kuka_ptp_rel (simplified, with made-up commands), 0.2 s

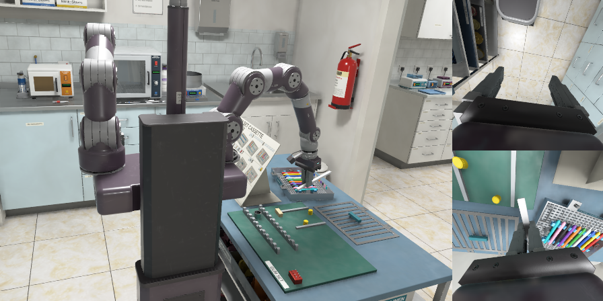R joints 78 32 42 78 0 21 -7, 147 -615 107, 2 -12 -99, 95 32 -2, 11. L joints -7 14 31 108 0 27 7, 386 148 199, 0 0 -100, 0 100 0, 94. Torso joints 831. Base. Camera -1034 251 776, 86 -36 -36, -36 -93 7

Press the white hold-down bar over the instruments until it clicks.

R: PTP_REL {A1 -2.12, A2 2.37, A3 -1.55, A4 -2.79, A5 -0.57, A6 1.38, A7 -5.41}
R: GRIP(0.0)
